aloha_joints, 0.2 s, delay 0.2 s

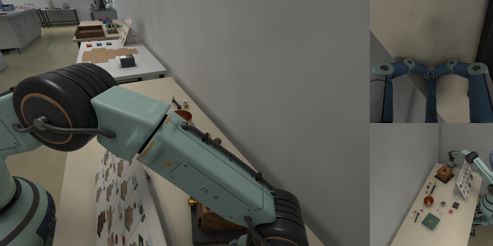R joints 35 53 62 7 56 -73, 503 -369 758, 0 0 -100, 82 57 0, 18, tips 0 -18 131, 14 8 131, -14 8 131. Torso joints 186. Base. Camera 316 -458 1303, 30 76 -57, 93 -37 -1
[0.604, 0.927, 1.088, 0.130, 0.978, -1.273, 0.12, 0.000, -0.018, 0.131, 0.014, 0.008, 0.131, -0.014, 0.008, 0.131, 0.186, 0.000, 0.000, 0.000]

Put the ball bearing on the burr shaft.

[0.608, 0.879, 1.094, 0.127, 1.021, -1.258, 0.02, 0.000, -0.013, 0.129, 0.007, 0.004, 0.127, -0.007, 0.004, 0.127, 0.186, 0.000, 0.000, 0.000]
